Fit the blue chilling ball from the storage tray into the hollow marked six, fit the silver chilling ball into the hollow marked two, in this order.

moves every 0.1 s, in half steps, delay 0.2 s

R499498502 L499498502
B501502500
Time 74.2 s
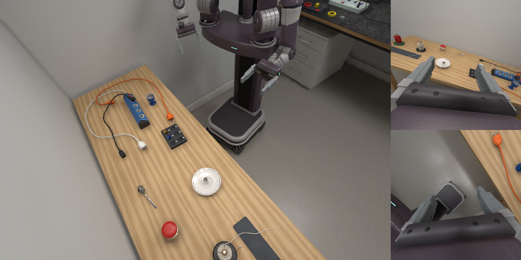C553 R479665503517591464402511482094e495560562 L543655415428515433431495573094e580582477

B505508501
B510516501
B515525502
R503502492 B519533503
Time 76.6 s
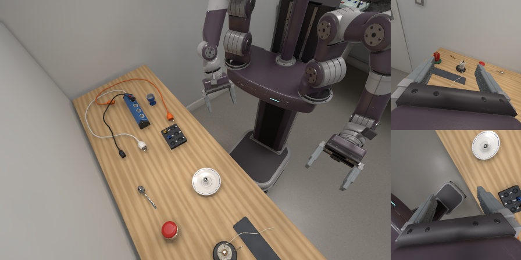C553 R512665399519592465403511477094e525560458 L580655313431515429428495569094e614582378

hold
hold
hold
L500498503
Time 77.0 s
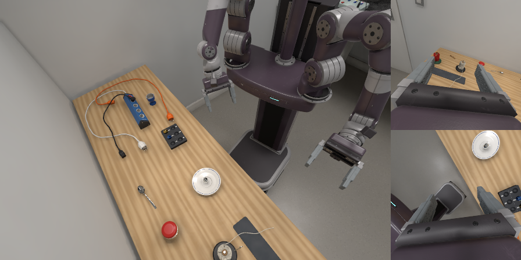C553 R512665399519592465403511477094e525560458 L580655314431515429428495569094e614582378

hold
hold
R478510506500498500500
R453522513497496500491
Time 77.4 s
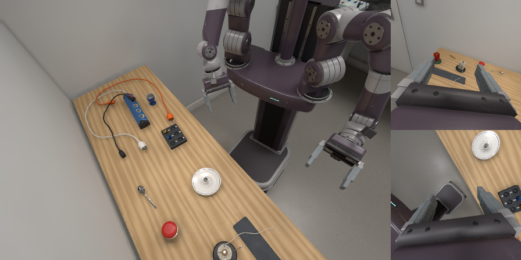C553 R512665399519591465403511477094e525560458 L580655314431515429428495569094e614582378

R430532518494492501500
R413540521494490501484
R406546523494490501500
R403546524493488502488
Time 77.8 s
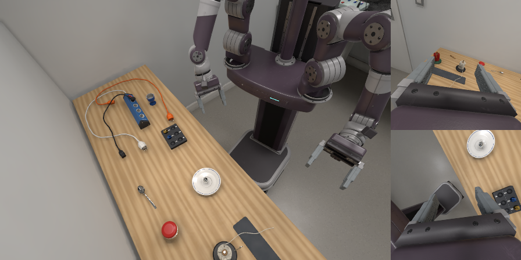C553 R498671402522590463405511471072e515564453 L580655314431515429428495569094e614582378

R403546524492488504500
R405546525494488505487
R403546524494488505500
R403548524492488504488
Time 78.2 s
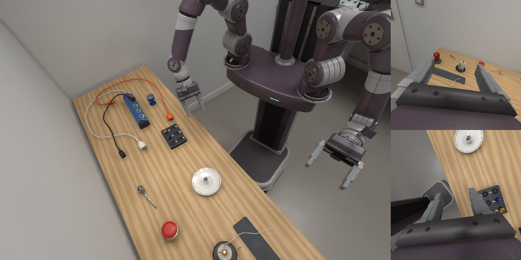C553 R478681406524588460408508462047e497574450 L580655314431515429428495569094e614582378

R403550524493488502500
R406550523493486502500
R409554520492488504500
R412560515492488504500
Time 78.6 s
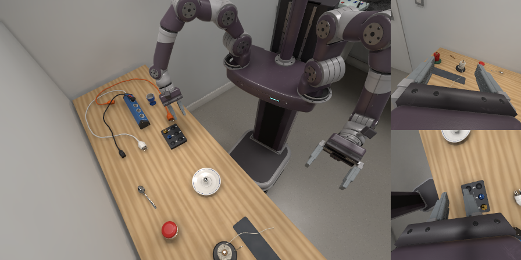C553 R457692411528586458412505452035e479587451 L580655314431515429428495569094e614582378

R422566508494490505500
R438572500495492504500
R464562491495494504500
R488546489498496503500
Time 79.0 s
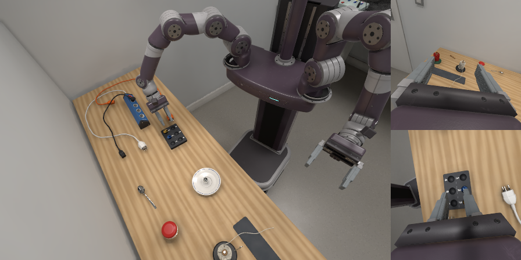C553 R440706412531585456417502445035e466606451 L580655314431515429428495569094e614582378

R500522493
hold
hold
R500498500499500502500
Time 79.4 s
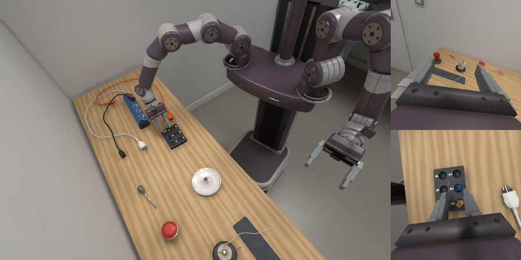C553 R439713411531584456418501443035e464612450 L580655314431515429428495569094e614582378

R500498500
hold
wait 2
R503496502
hold
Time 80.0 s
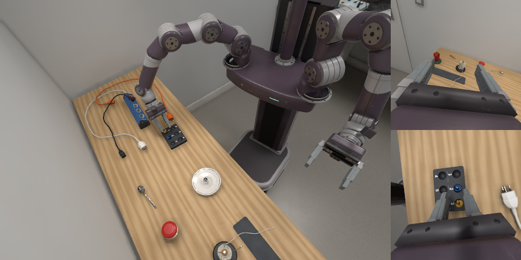C553 R439713411531584456418500443035e464612450 L580655314431515429428495569094e614582378

hold
hold
R507512483
R512526469
R515532469
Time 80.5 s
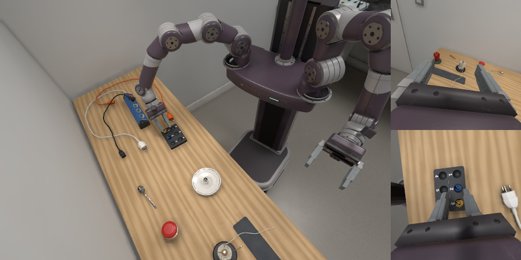C553 R439713409531584456418500443035e464612449 L580654314431515429428495569094e614582378

R515532476
R513526482
R510520490
R505510496
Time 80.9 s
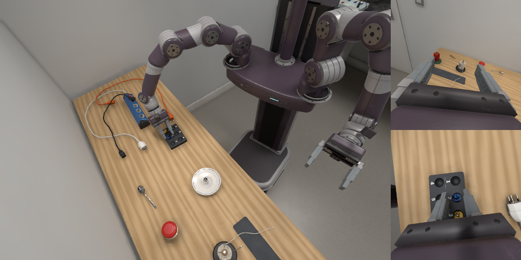C553 R442720404531584456418500443035e464617445 L580655314431515429428495569094e614582378

R503502500
hold
hold
R502498501500500500485
hold
